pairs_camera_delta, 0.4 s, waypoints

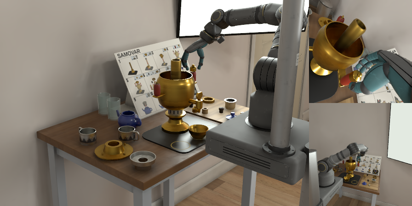R 155 -144 1803, 1 94 35, -100 2 -3, 34, tips 12 16 104, 21 63 105, 5 62 105. Base. Camera 730, -1 -94 -35

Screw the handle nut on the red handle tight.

position x=-1 y=+3 z=+1 rotation rx=-0.8 ry=-49.0 rz=-18.3 grip=+1 thumb thumb_x=+0 thumb_y=+0 thumb_z=+0 index index_x=+0 index_y=+0 index_z=+0 middle middle_x=+0 middle_y=+0 middle_z=+0 | base forward=+0 left=+0 turn_left=+0.0
